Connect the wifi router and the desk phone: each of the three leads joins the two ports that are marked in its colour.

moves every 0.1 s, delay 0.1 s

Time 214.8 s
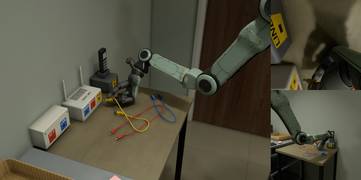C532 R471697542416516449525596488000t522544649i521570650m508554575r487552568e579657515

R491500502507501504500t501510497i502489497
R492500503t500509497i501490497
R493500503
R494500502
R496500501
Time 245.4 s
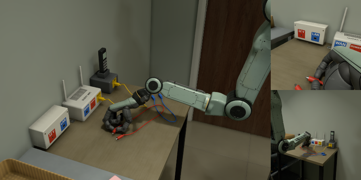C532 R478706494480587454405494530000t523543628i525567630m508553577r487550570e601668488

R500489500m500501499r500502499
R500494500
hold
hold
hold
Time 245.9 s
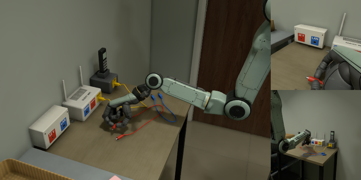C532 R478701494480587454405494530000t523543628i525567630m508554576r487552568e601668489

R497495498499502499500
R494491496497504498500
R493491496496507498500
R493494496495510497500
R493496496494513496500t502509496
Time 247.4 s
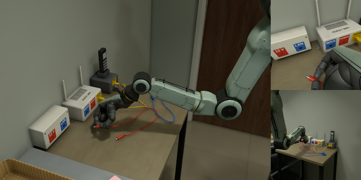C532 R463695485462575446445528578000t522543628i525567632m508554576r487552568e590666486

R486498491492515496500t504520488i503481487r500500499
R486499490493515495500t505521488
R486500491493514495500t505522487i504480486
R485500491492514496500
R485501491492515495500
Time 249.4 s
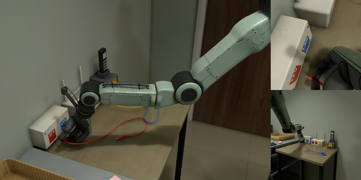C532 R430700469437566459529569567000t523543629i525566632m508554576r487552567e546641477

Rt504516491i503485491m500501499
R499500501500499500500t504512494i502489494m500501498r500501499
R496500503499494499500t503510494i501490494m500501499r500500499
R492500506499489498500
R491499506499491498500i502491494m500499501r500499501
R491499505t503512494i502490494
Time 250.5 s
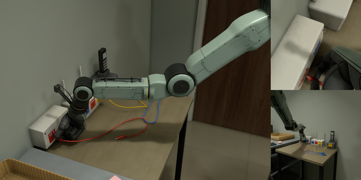C532 R425700471444567451522569569000t524543629i525566631m508554575r487552567e539635480

R497500502t503512494i502490494
R496499502t503514493i502487493
R495499502t503516491i502485491
R495499502t503518490i503484489
Rt504520489i504482488
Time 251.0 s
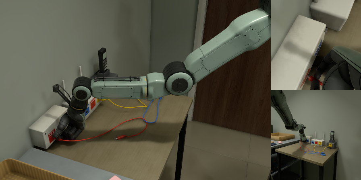C532 R424700472444567451522569569000t524543629i525566632m508554575r487552567e538633480

Rt504522487i503479485
Ri504480486
hold
hold
hold
hold
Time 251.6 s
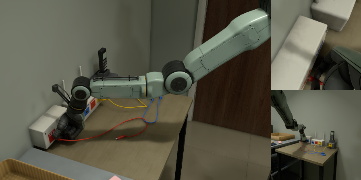C532 R423700472444567451522569569000t523543629i525566632m508554575r487552567e537632480

R498498501
Rt505523486i505479485
R497497501
R496497501
R494497502
R493497502
R493497502
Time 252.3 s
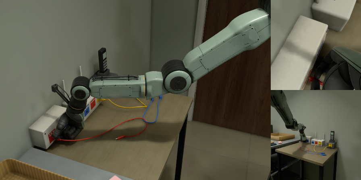C532 R423700472444567451523569569000t523543629i525567632m508554575r487552567e537631480

R493497502
R493496502
R493496502
hold
hold
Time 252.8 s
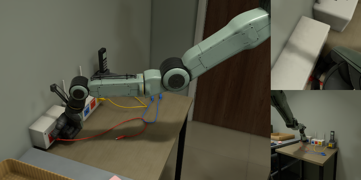C532 R422700473444567451523569569000t523543629i525567631m508554575r487552567e535629480

R496497501t504518490i504483490
R498497501t501506497i501494497
R500498500t500499500i500501500
R501498500
Rt500499500i500501500
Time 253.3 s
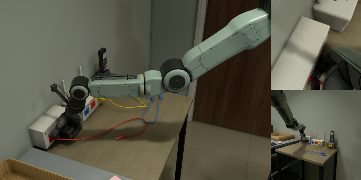C532 R422700473444567451522569569000t523543629i524567632m508554575r487552567e536631480

R501499499t500498500i500501500
R504498500t500496500i500503500
R506495501t500494500i499508499m500499504r500499504
R509492504t500493500i499510498m500498508r500498506
R511490505t499496500i499506499m500498509r500499506
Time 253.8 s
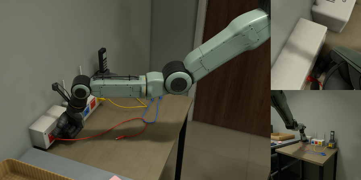C532 R423698473443567451522569569004t523539629i524572632m508553576r487551568e538633480

R513487504m500499508r500499507
R514484502m500501506r500499506
R514485502m500501504r500499505
R513486503m500501503r500499503
R516488508500499500500t500501500
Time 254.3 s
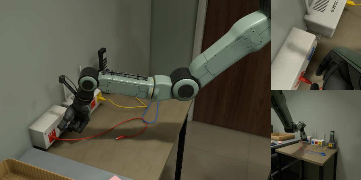C532 R430692475443567452522569569011t522535629i523578631m508552587r487549578e545641481

R521491514501497500500
R523493519504493499500
R523495521507488499500
R521497520509485499500
R520498520509485498500
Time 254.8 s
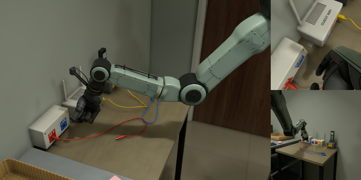C532 R442686483449570450515564575010t522536629i523578631m508553589r487548580e554648485

R519497519509485498500
R520498519510484499500
R521498521510484499500
R521499521509485498500
R522499522510485498500
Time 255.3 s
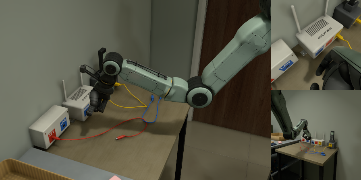C532 R454685494466580451492549587010t522536629i523578631m508553589r487548580e561653488

R523499523510484498500
R524500523509484498500
R524499524509485499500
R525500525510485499500
R525500524510484498500
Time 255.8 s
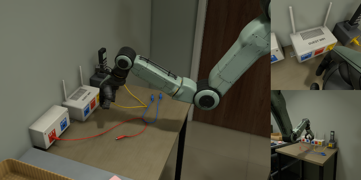C532 R468685507482589459467534588010t522536629i523578631m508553589r487548580e570658491

R525501524510484498500
R525501524509485499500
R525501524509485499500
R525501524510484498500
R525502524510484498500
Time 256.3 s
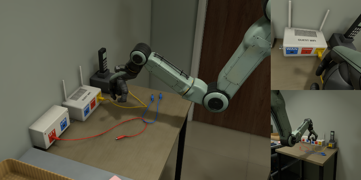C532 R482685521494596473442519579010t522536629i523578631m508553589r487548580e581663494

R525502524510485498500
R524502523510485498500
R524503522509485498500
R524503522509485499500
R523503521510484499500
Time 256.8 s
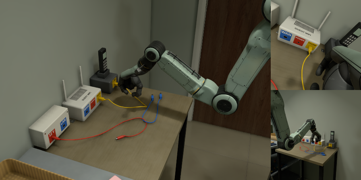C532 R495687534503599489423509563010t522536629i523578631m508553589r487548580e592666494

R522504520510484498500
R521504519510485498500
R520505518509485498500
R520505518509485498500
R520505518510485499500
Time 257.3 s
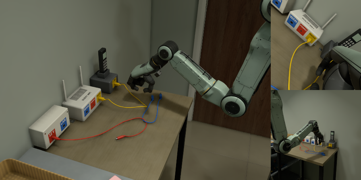C532 R509689547506599511407502536010t522536629i523578631m508553589r487548580e601668493

R520507518509486499500
R520509518506490499500
R520511518504494499500
R515512514502497499500
R508511509
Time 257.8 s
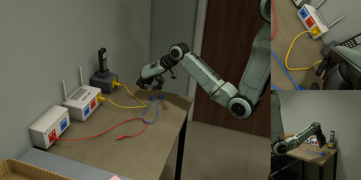C532 R520693557503597525401500515010t522536629i523578631m508553589r487548580e608669491

R503506504
R501502500
hold
hold
hold
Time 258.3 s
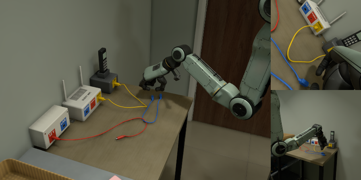C532 R522696560504597525401500514010t522536629i523578631m508553589r487548580e609669490

Rt501496505i499504507
Rt500484515i497519517
Rt501470520i497536518
Rt500459513i498536510
Rt499468504i500527500
Rt497482498i500512498
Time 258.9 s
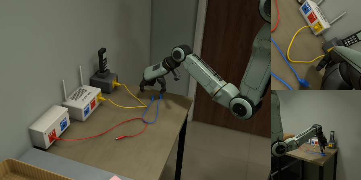C532 R522696560504597525401500514047t523513648i520607650m508553589r487548580e609669490

Rt497493498
hold
hold
Rt500507501i500497501
R500499501t500511501i500494501
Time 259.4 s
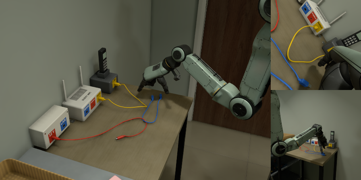C532 R522696560504597525401500514083t520487647i520625648m508553589r487548580e609669490

R500499501501499501500t500513501i500491501
Rt500512500i500491500
R500500500500500500500t500511500i500491500
Rt500511500i500490500
Rt500511500i500489500
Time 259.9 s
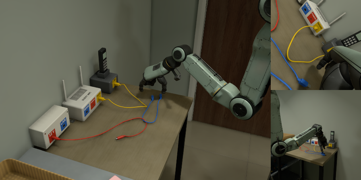C532 R522696560503596526401500513059t520505649i520612650m508553589r487548580e609669490

Rt500511500i500489500
Rt500511500i500489500
Rt500510500i500489500
Rt500509500i500489500
Rt500508500i500489500
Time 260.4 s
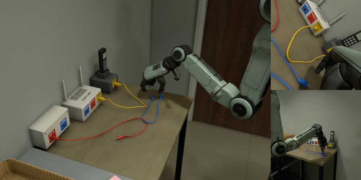C532 R522696560503596526401500513031t520523649i520593650m508553589r487548580e609669490

Rt499509500i500489500
Rt500509500i501489500
Rt500504499i500494499m500500499
Rt500499500i500501500m499500500
Rt499500500i500499500
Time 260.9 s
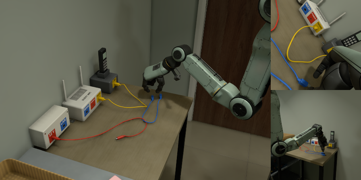C532 R522696560503596526401500513013t520533648i520579649m508553589r487548580e609669490

Rt500502500
Rt502518495i503482495m500500497r500500498
Rt500501500i500500501m501500500r500500501
Rt500501500i499500500m500500501r500500501
R500501499500498500500t501510497i501491497m500500499r500500498
R500501499500495500500t500499501i500498500m500500501r500500499
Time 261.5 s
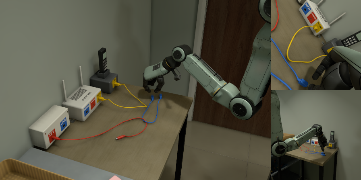C532 R522696560503596526401500513006t520538648i521575649m508552589r487548580e609669490

R500502499500494500500t501509497i502490497m500500498r500500498
R500503499499495500500t499490503i499510503m500500502r500500502
R500503499499496499500m500500501
R499503499500496499500i498510503
R499503499500497500500
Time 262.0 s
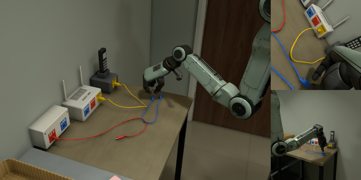C532 R522697559501597526400500505001t520542647i522571649m508552589r487548579e609669491

R500503499500498500500
R500504499
R500504499
R500504499
R500504499
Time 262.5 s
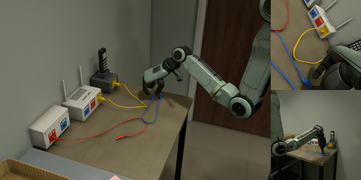C532 R522699559501597526400501501010t520536649i521577650m508553589r487548580e609669491

R500504499
R500503499
R499503499
R499503500
R500504500
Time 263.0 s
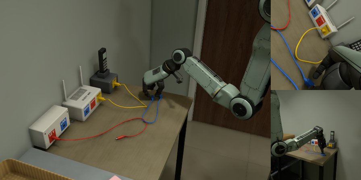C532 R521701558501597526400501501010t520536649i521577650m508553589r487548580e610669490

R500504500
R500503500
R500503500
R500503500
R500502500
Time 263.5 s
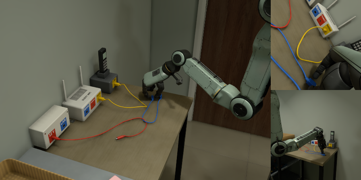C532 R521703558501597526400501501010t520536649i521577650m508553589r487548580e610669490

R500501500
R500502500
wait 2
Rt500503500i500498500
Rt500506500i501495500
Ri501495500
Rt500505500i501494500
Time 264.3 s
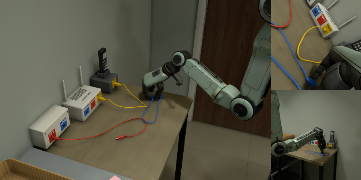C532 R521703558500597526400500501007t520538649i521576651m508552589r487548580e610669489

Rt500505500i501493500
Ri501492500
Rt499505500i501491499
Rt500505498i501491497r500500499
Rt501513495i503485494m500500497r500500497
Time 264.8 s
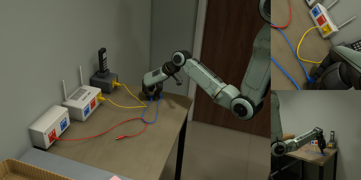C532 R521703558500597526400500501000t520543649i521572652m508553589r487548580e610669489

Rt502520492i504479491m500500496r500500496
Rt503521492i504478491
R501502499m500500496r500500496
R501501499m500500496
Rm500500496r500500497
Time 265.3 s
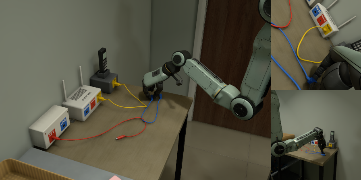C532 R521703558500597526400500501000t519545648i522569651m508553585r487548575e610669489

Rm500500496r500501497
R500498500
R500494500m500500496r500501497
R500490500t503517494i503482493r500501497
R500488500t503510497i502488496m500500497r500501497
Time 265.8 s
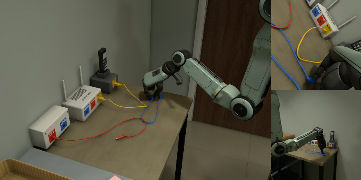C532 R521702558501597526400501501000t519545648i522569651m508553579r487549571e610669490

R500486500t503509498i502490497m500501498r500501498
R500487500r500502499
R500493500t502510497i501490497
hold
hold
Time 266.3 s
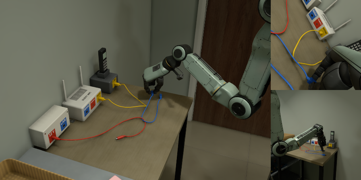C532 R521696558501597526400501501000t520544649i522570651m508554576r487552568e609669491

hold
R499496499500496500500
R498493497500492500500
R496493497500490500500
R495495495500487500500
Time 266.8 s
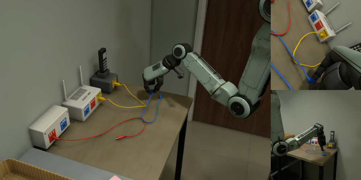C532 R521695558500597526400501497000t520544649i521570651m508554576r487552568e608668492

R494496494499484500500
R493497493499483500500t503511497i502488497
R491497492500482500500
R490498490500482500500t503513496i502486495
R489498489499482500500t503515495i503485494
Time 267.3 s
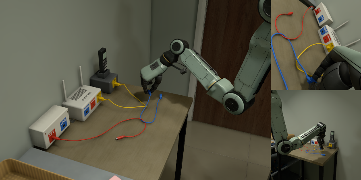C532 R517693554492597525406501466000t520544649i522570651m508554576r487552568e603667497

R488499488499481500500t503517494i503483494
R487499488500481500500t503519493i503481493
R486500487500482500500t503521492i503479492
R486500486499482500500
R485500487499482500500
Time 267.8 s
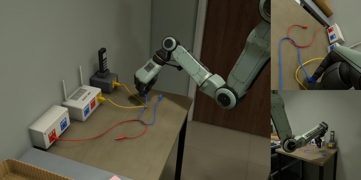C532 R510692547484597520424501435000t520544648i521569651m508554576r487552568e596665503

R485501486499482500500
R485502486499482500500
R484503486500482500500
R484503486500482500500
R484503486500481500500
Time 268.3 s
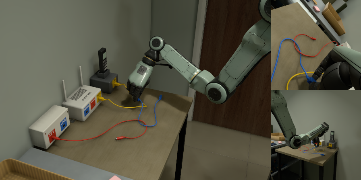C532 R501693539478597513451500413000t520545648i522569651m508554576r487552568e587662508

R484503486499481500500
R484504487499482500500
R484504488500482501500
R485505487500482500500
R485505488500482500500
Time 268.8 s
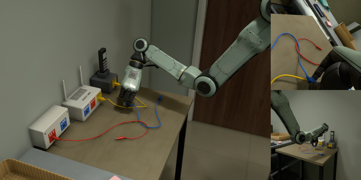C532 R492695531475597504485500401000t520545648i522569651m508554576r487552568e575656512

R483506487500483500500
R482508487500486500500t504520493
R482511487500492500500t502520493i504477491
R483512488500497500500
R487511492
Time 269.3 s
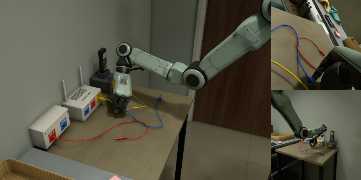C532 R482700524475597497512500401000t520545648i523569651m508554576r487552568e562649514

R492508496
R497504499
Rt504517494i498481492
Rt505519493i499479491
Rt505517495i499482493
